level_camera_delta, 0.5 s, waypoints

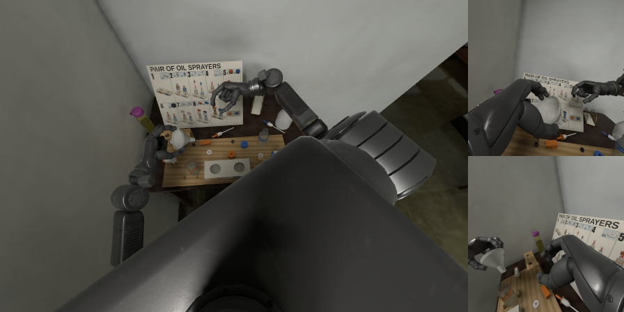R -62 469 438, -63 55 -55, -74 -21 64, 31, tips 15 23 124, 24 70 125, 6 70 125, -10 40 66, -21 39 59. L -197 460 284, 61 47 64, 44 47 -77, 61, tips 15 -8 124, 24 -83 125, 6 -85 126, -10 -40 64, -22 -39 58. Base. Head -36 64. Camera 1452, 0 90 43, 100 0 0

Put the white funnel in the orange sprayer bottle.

R537527527509500461500t500500500i500500500m500500500r500500500l501500499 L512532475472515570497t500498500i500500500m500503500r500500499l500500500 B500500500 E501500
